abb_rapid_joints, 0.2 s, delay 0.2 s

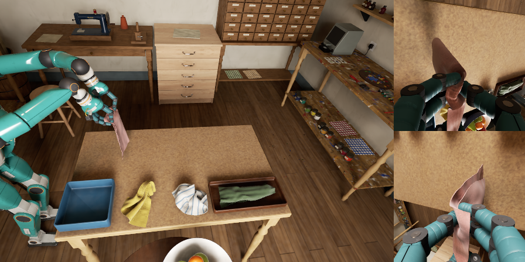R joints 101 36 -69 67 -101 75 51, 650 -44 269, 45 14 -88, -89 0 -45, 0, tips 0 -6 147, 12 7 148, -12 5 148. L joints 97 34 -61 65 -107 79 50, 655 44 268, 45 -15 -88, 89 1 45, 0, tips 0 5 143, 12 -6 145, -12 -6 145. Torso joints 485. Base. Camera 896 -891 1000, 14 71 -69, 99 -13 7
T_ROB_R: MoveAbsJ [100.6,36.2,-68.7,66.6,-101.0,75.5,51.3], vmax, fine, tool0;
T_ROB_R: g_MoveTo 0.0;
T_ROB_R: Set_thumb [0.0,-5.8,146.6];
T_ROB_R: Set_index [11.5,6.7,147.7];
T_ROB_R: Set_middle [-11.5,5.2,147.5];
T_ROB_L: MoveAbsJ [96.9,34.3,-61.2,65.4,-106.5,78.8,49.7], vmax, fine, tool0;
T_ROB_L: g_MoveTo 0.0;
T_ROB_L: Set_thumb [0.0,5.3,142.8];
T_ROB_L: Set_index [11.5,-6.1,145.1];
T_ROB_L: Set_middle [-11.5,-6.3,144.9];
Set_torso [484.9];
Set_base [0.0,0.0,0.0];

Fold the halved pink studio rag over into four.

T_ROB_R: MoveAbsJ [97.3,37.9,-69.7,73.0,-102.1,74.5,55.4], vmax, fine, tool0;
T_ROB_R: Set_thumb [0.0,19.0,132.0];
T_ROB_R: Set_index [11.5,-13.2,137.8];
T_ROB_R: Set_middle [-11.5,-14.3,137.7];
T_ROB_L: MoveAbsJ [93.4,35.7,-62.1,71.4,-107.3,78.3,53.7], vmax, fine, tool0;
T_ROB_L: g_MoveTo 0.4;
T_ROB_L: Set_thumb [0.0,-9.5,134.7];
T_ROB_L: Set_index [11.5,6.7,139.0];
T_ROB_L: Set_middle [-11.5,6.5,138.9];
Set_base [0.0,0.1,0.0];
